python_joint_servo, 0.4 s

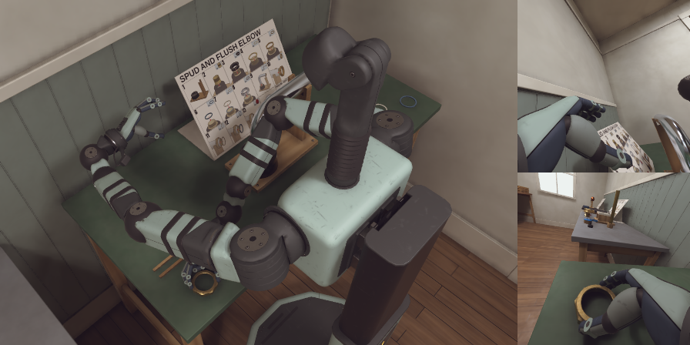R joints 78 -6 54 91 5 9 -48, 276 220 798, -49 31 -81, 54 84 0, 62, tips 12 2 105, 20 76 106, 5 78 105, -8 34 52. L joints 73 21 91 35 -33 -77 -43, 600 56 1066, -32 -86 -38, -42 50 -76, 76, tips 13 5 104, 18 -84 106, 3 -83 105, -10 -83 102. Torso joints 754. Base. Camera -239 533 2013, 43 -44 -79, -72 -70 0
right.servo_j([1.366, -0.109, 0.941, 1.583, 0.088, 0.163, -0.837])
right.gripper.move(0.062)
right.move_thumb(0.012, 0.002, 0.105)
right.move_index(0.020, 0.076, 0.106)
right.move_middle(0.005, 0.078, 0.105)
right.move_ring(-0.008, 0.034, 0.052)
left.servo_j([1.267, 0.372, 1.586, 0.615, -0.581, -1.340, -0.745])
left.gripper.move(0.076)
left.move_thumb(0.013, 0.005, 0.104)
left.move_index(0.018, -0.084, 0.106)
left.move_middle(0.003, -0.083, 0.105)
left.move_ring(-0.010, -0.083, 0.102)
torso.move(0.754)
base.move(0.000, 0.000, 0.000)

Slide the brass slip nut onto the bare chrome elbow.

right.servo_j([1.396, -0.103, 0.957, 1.614, 0.106, 0.171, -0.813])
right.gripper.move(0.043)
right.move_thumb(0.014, 0.024, 0.104)
right.move_index(0.019, 0.064, 0.106)
right.move_middle(0.005, 0.066, 0.104)
right.move_ring(-0.008, 0.034, 0.049)
left.servo_j([1.267, 0.372, 1.585, 0.616, -0.582, -1.339, -0.745])
left.move_index(0.018, -0.083, 0.105)
